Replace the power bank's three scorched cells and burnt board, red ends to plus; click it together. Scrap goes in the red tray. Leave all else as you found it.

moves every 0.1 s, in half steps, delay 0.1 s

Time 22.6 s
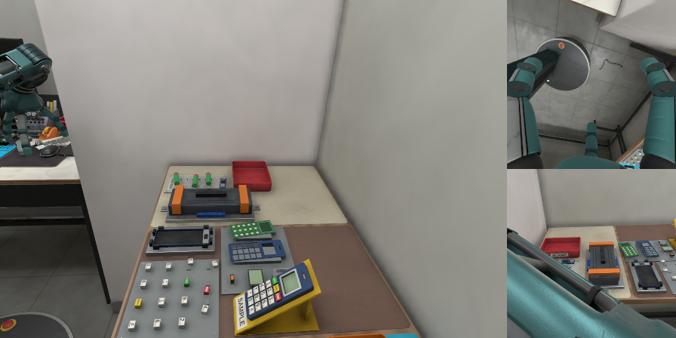C528 R341592454500600500599500487148t500416653i573542653m427542653e329545394

hold
R507500501501500499500t500506500i495497500m505497500
R519500503507498495500t500511500i491495500m509495500
R537502506514498491500t500507502i491495503m509495503
R554502508519496488500t500499500i500500499m500500499
R576498508524494482500t500500499i498499499m502499499
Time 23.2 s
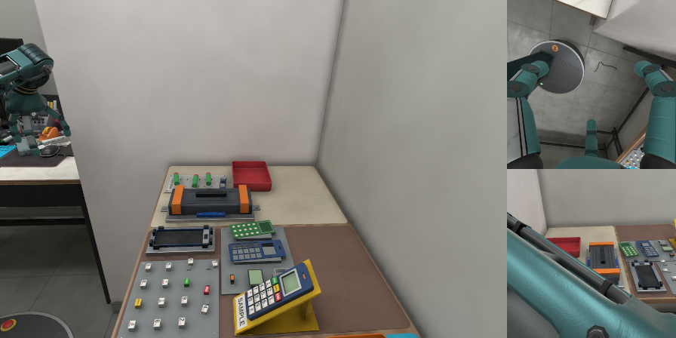C528 R348592456506599509599495489134t500424654i565537654m435537654e330545392

R597494509530490473500i500500498m500500498
R613490502532488464500t500503499i498499499m502499499
R624484493532484459500t500507502i491495502m509495502
R626478481528480453500t500516502i479488502m521488502
R624472472522476448500t500501500i501501500m499501500
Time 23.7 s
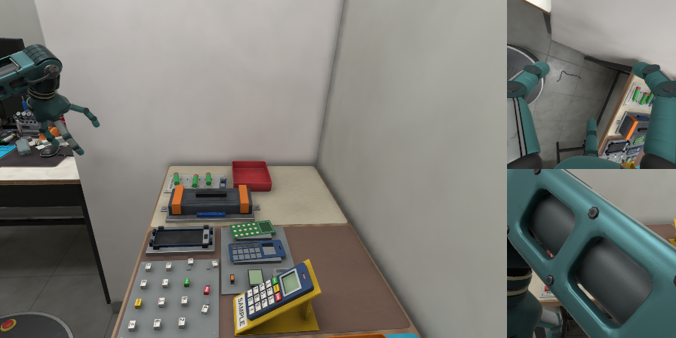C528 R378588456532587537594467496117t500431654i557533654m443533654e332546387

R620466462518472444500
R611462454511468440500
R596462449502466440500t500496499
R582462447495462442500
R564466447488460444500
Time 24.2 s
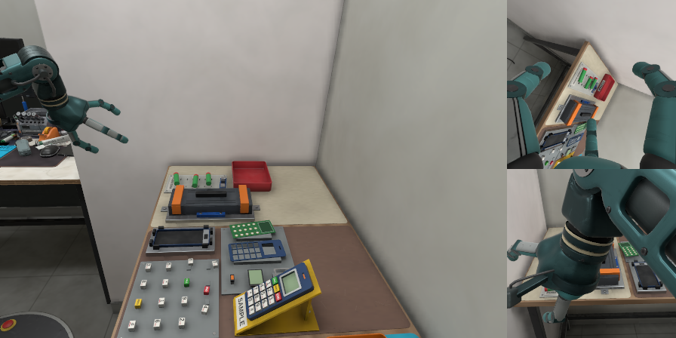C528 R406578445556560557564425517130t500427652i563537653m437537653e332547380

R548470449481458446500
R534474453476456449500
R521480455472456453500
R512486457468456458500
R503490460465454461500
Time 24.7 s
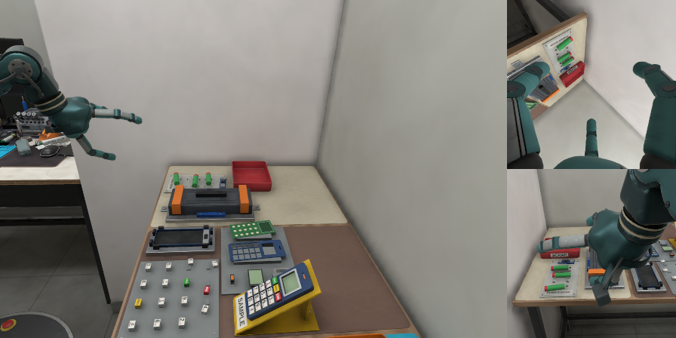C528 R415572432554549568514415551130t500427652i564537653m436537653e328548377

R498496463463454464500
R494500465460454467500
R489504464456454471500
R487506464455454473500
R484506464453456474500
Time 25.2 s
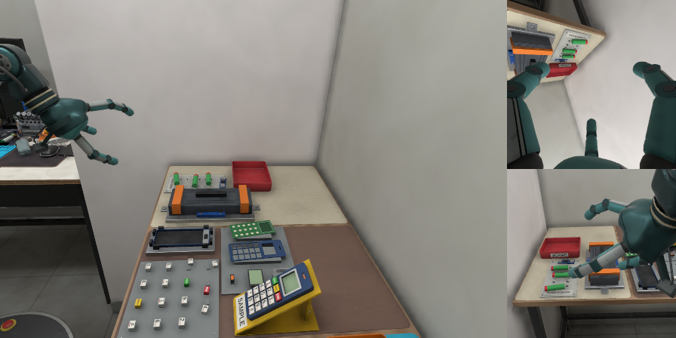C528 R413572422540562568465442574130t500426652i564537653m436537653e325548375

R484508461451456477500
R484508461448456480500
R485506460448456480500
R486504455447458482500
R487502454447460485500
